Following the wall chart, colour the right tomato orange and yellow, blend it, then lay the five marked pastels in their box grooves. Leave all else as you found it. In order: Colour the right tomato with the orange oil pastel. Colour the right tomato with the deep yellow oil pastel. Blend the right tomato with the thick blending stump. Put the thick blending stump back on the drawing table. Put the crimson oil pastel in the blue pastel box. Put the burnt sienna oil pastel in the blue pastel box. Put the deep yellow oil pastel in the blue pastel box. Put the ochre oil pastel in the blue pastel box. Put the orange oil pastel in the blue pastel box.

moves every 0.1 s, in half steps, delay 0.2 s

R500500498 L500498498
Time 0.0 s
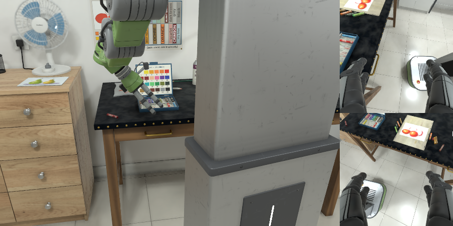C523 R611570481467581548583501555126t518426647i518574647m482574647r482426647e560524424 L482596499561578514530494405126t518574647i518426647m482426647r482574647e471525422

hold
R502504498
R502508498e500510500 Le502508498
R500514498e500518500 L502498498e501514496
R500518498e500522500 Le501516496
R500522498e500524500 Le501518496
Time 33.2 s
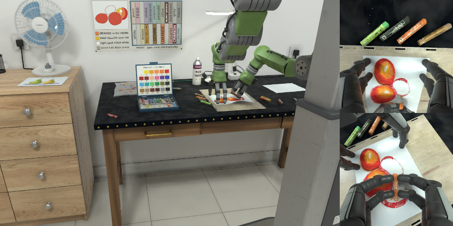C523 R586623598455588513528499596005t518488630i518510631m482510630r482488631e640566516 L562624593500600500483500599112t519564647i518436647m482436646r482564646e560547518

R501496490
R498494514
R496496541 Lm500501501
R494498557 L499514494
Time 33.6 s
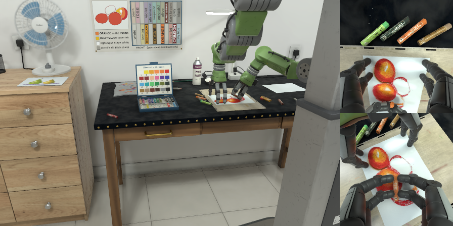C523 R586623594455588513528500596005t518488630i518510631m482510630r482488631e640567514 L562624593500600500483500599111t518564647i518436647m482436647r482564647e560547518

R492498560
R495500539 Li500500499
R500506514
R505506493 Li500501500
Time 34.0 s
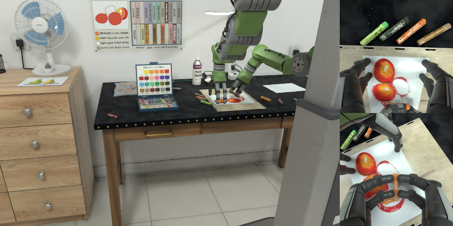C523 R585623606455588513527500596005t518488630i518510631m482510630r482488631e637562525 L562624594500600500483500599112t518564647i518435647m482435647r482563647e560547518

R511502480 Lm500503501
R514502472
R510502468
R501502467 Lr500500499
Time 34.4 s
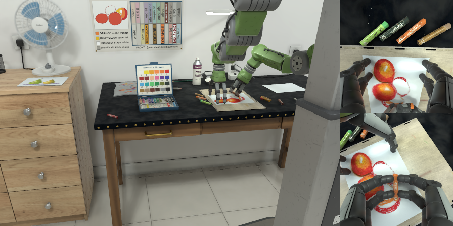C523 R586623604455588513528500596005t518488630i518510631m482510630r482488631e639564522 L562624594500600500483500599112t518564647i518436646m482435647r482563647e560547518

R495502466
R493502467 Lm500503500
R497502466
R498500474
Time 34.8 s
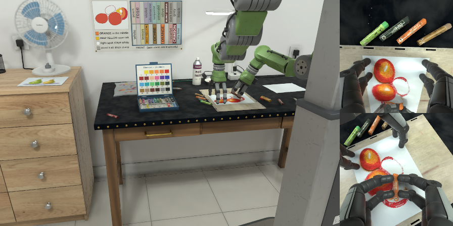C523 R587623598455588513528500596005t518488630i518510631m482510630r482488631e640566516 L562624594500600500483500599112t518564646i518436646m482435647r482564646e560547518

R498494488 Lt501500500i500501501m500503501r500500501
R498494514 Lm500503501r500500501
R494496543
R492498558
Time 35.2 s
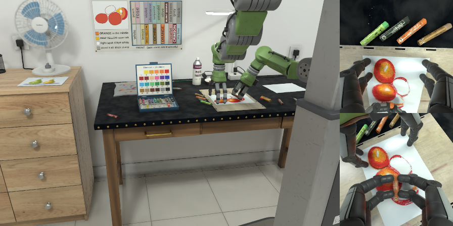C523 R586623594455588513528500596005t518488630i518510631m482510630r482488631e640566514 L562624593500600500483500599112t518564646i518436646m482436646r482564646e560547518

R494498557
R495502539
R498506514
R505504493 Lt499500500
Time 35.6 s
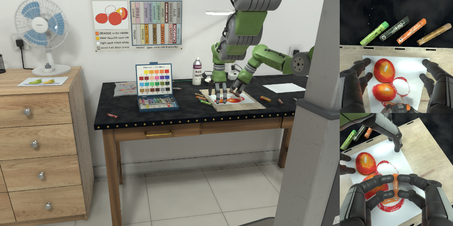C523 R585623606455588513528500596005t518488630i518510630m482510630r482488631e637562525 L562624594500600500483500599112t519564646i518436647m482436646r482564647e560547518

R513502480
R514502472
R510502468
R503504467 Li500501500r500501500
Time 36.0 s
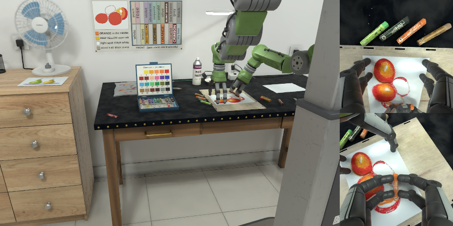C523 R587623604455588513528500596005t518488630i518510631m482510630r482488631e639563522 L562624594500600500483500599112t518564646i518436647m482436646r482564647e560547518

R497502466
R493502467 Li500501500
R493502467 Lm500503501
R497500476
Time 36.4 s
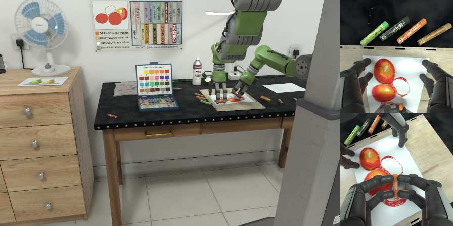C523 R587623598455588513528500596005t518488630i518510630m482510630r482488631e640566516 L562624593500600500483500599112t518564646i518436646m482436646r482564647e560547518

R499496490
R496494515
R494496541
R494498557
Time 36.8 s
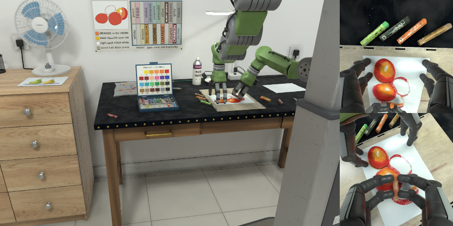C523 R587623594455588513528500596005t518488630i518510630m482510630r482488631e640566514 L562624593500600500483500599112t518564646i518436646m482436646r482564646e560547518

R494498559
R496500541 Li500501501r500500501
R498506514
R505506493
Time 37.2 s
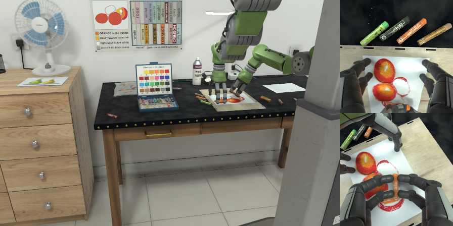C523 R585623606455588513527500596005t518488630i518510630m482510630r482488631e638561526 L562624594500600500483500599112t518564646i518436646m482436646r482564647e560547518

R513502480
R516502471e512522472 Lr500501500e500500500
R512504468
R503504467
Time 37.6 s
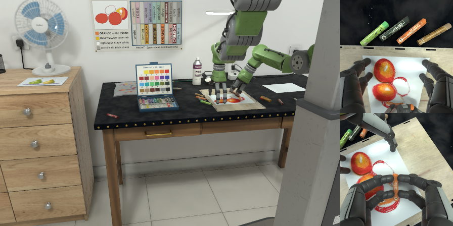C523 R587623605455588513528500596005t518488630i518510630m482510630r482488631e639564522 L562624593500600500483500599112t518564646i518436647m482436647r482564647e560547518

R497502466
R493502465 Lr500501499
R493502467
R495500477
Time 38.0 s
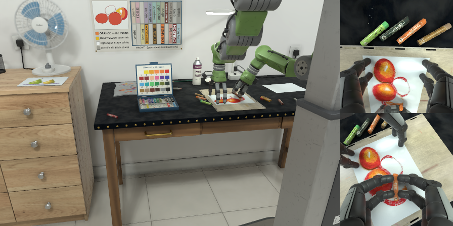C523 R588623598455588513528499596005t518488630i518510630m482510630r482488631e640567516 L562624594500600500483500599112t518564646i518436647m482436647r482564647e560547518

R496496488
R496494515
R496496541
R494498555 Lm500503501
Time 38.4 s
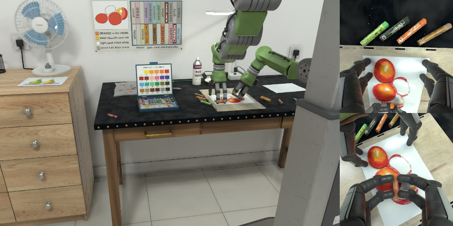C523 R587623594455588513528500596005t518488630i518510630m482510630r482488631e640567514 L562624593500600500483500599112t518564646i518436647m482436647r482564646e560546518

R492498558
R496500541 Lt501500500
R498504516
R500506500
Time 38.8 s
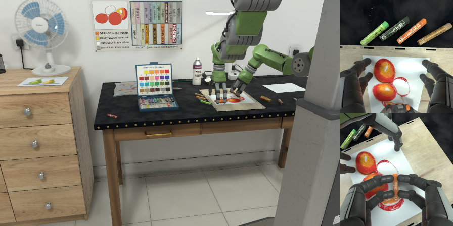C523 R585623606455588513527500596005t518488630i518510630m482510630r482488631e638562525 L562624594500600500483500599112t518564646i518436647m482436647r482564646e560546518

Li500501500r500500501
Lt500500501
hold
hold
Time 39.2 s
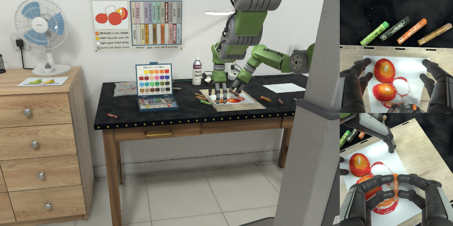C523 R586623607455588513528500596005t518488630i518510630m482510630r482488631e638562526 L562624593500600500483500599112t519564646i518436647m482436647r482564646e560546518

R507502491
R513502480 Lt499500499
R516502471
R512502468
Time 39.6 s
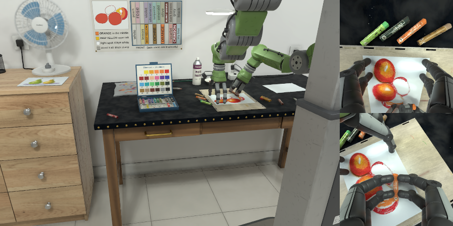C523 R586623606455588513528500596005t518488630i518510630m482510630r482488631e639563524 L562624594500600500483500599112t519564647i518436646m482436647r482564647e560547518

R505502467
R499502466
R493502465
R491502467
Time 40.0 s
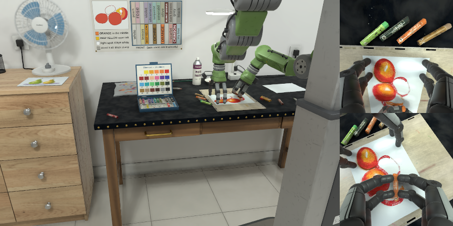C523 R589623600455588513528500596005t518488630i518510631m482510630r482488631e640566517 L562624594500600500483500599112t518564646i518436646m482436647r482564647e560547518

R493500477
R496496488
R496494515
R494496541
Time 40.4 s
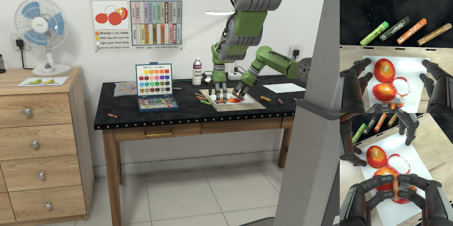C523 R587623594455589513528500596005t518488630i518510630m482510630r482488631e641567513 L562624593500600500483500599112t518564646i518436646m482436647r482564647e560546518

R494498557 Lr500500499
R494498557 Li500500501
R496500541
R498506516 Lm500504501
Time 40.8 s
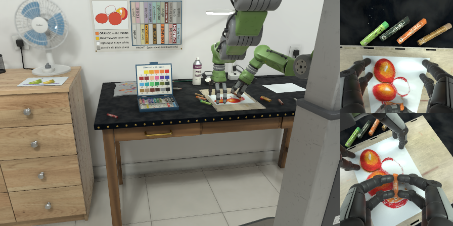C523 R586623603455588513527500596005t518488630i518510630m482510630r482488631e638563524 L562624594500600500483500599112t518564646i518436646m482436647r482564646e560546518

R505506493
R513502478 Lt501500501r500501501
R516502469
R513502466 Li500501500r500500501
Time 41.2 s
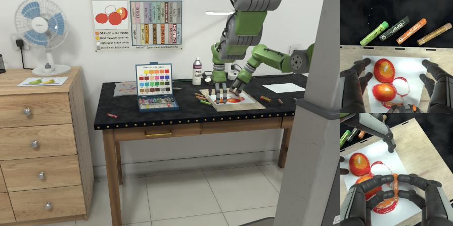C523 R587623606455588513528500596005t518488630i518510630m482510630r482488631e639563524 L562624594500600499483501599112t518564646i518436647m482436647r482564646e560546518

R507502467
R499502466
R493502467
R489502467
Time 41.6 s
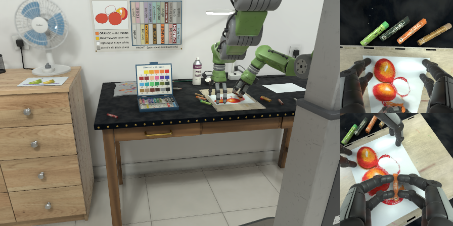C523 R589623600455588513528499596005t518488630i518510630m482510630r482488631e641566517 L562624593500600500483500599112t519564647i518436647m482436647r482564647e560546518

R491500477
R494496489 Lt500499499
R497486496
R500476500
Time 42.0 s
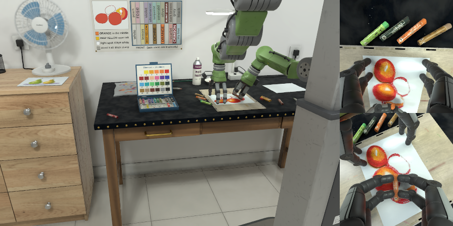C523 R588623594455589513528500596005t518488630i518510630m482510630r482488631e641567513 L562624593500600500483500599112t519564647i518436647m482436647r482564647e560546518

R525474490497502494500
R557478476494504487500e513506480 Lt500501500e500502498
R576480467493506481500
R582482466493506479500
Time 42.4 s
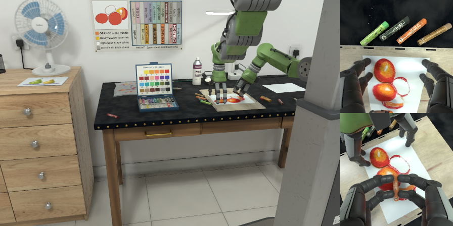C523 R591619592458590513529500596005t518488630i518510630m482510630r482488631e643567511 L562624594500600500483500599111t519563646i518436646m482436647r482564647e560546518

R582482468493506479500
R580482468493506479500
R555488476494504485500
R523494489m500484491r500517490
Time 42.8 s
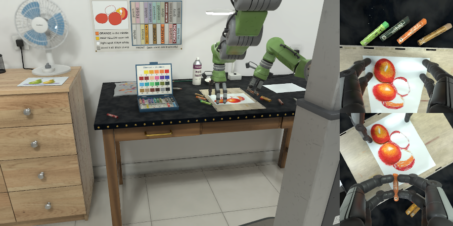C523 R609615585472595510533500594005t518488630i518510630m482510630r482488631e646566504 L562624593500600500483500599112t519564646i518436647m482436647r482564647e560546518

R504498497497500496500
R500500500 Li500500501
hold
R482508484497504494500 Lr500499500
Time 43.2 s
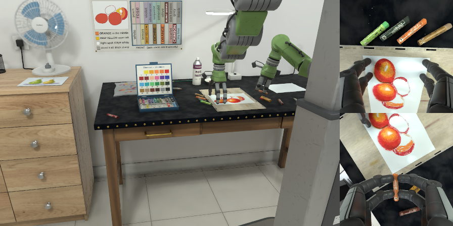C523 R615613583477597508534500594005t518488630i518510631m482510631r482488631e647566504 L562624593500600500483500599112t519564646i518436647m482436647r482564647e560546518

R457518466494508487500
R441524454493510481500
R437526452493512481500
R448534461494510483500 Lm500503501
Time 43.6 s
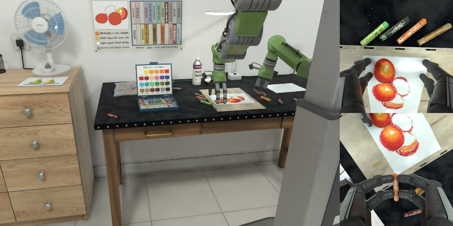C523 R609616578484598506538500593005t518488630i518510631m482510631r482488631e644566502 L562624593500600500483500599112t519564646i518436647m482436647r482564646e560546518

R464540475492506485500 Li500499500
R482538486492504487500
R493532495497502490500 Lm500503500
R498518498499500496500
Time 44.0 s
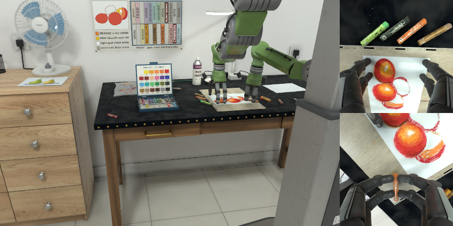C523 R600624571497600501544500590005t518488630i518510631m482510631r482488631e639565504 L562624593500600500483500599112t519564646i518436647m482436647r482564646e560546518

hold
R500500500
Lm500502501
Rt500510494i500486491m500485491r500515490 Lr500499501
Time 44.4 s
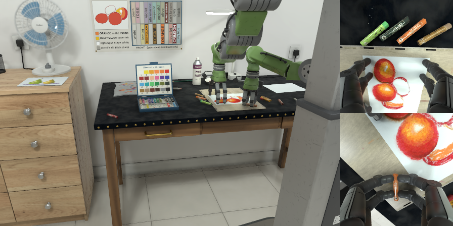C523 R599628571500600500544500590005t518488630i518510631m482510631r482488631e639566505 L562624593500600500483500599112t519564646i518436647m482437646r482564646e560546518

Rt500504498i500493497m500493497r500507497 Li500500499
Rt500499500i500499500m500499500r500501500
Ri500501500m500501500r500499500 Lm500501501
Rt500498500i500502500m500502500r500498500
Rt500498500i500503500m500503500r500497500 Li500500501
Rt500496500i500504500m500504500r500496500
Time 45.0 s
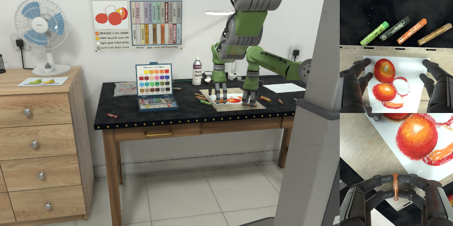C523 R599627571500600500544500590007t518487631i518510631m482510631r482487631e639566505 L562624593500600500483500599112t519564646i518436646m482437647r482564647e560546518

Rt500493500i500508500m500509500r500493500
Rt500495500r500495500 Lm500501500
Rm500505500
Lr500500501
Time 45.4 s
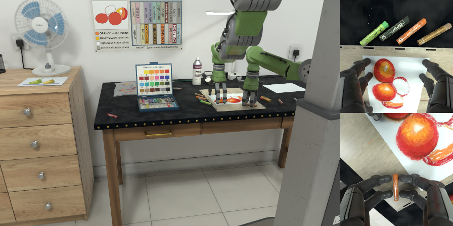C523 R599628571500600500544500590018t518482631i518516631m482516631r482482631e639566505 L562624594501600500483500599113t519564646i518436647m482436647r482563647e560546518

Lr500501500
hold
hold
R500466500t500497500i500503500m500503500r500497500
R504432501500496500500t500491501i500509500m500509500r500491500e501490504 Le500504498
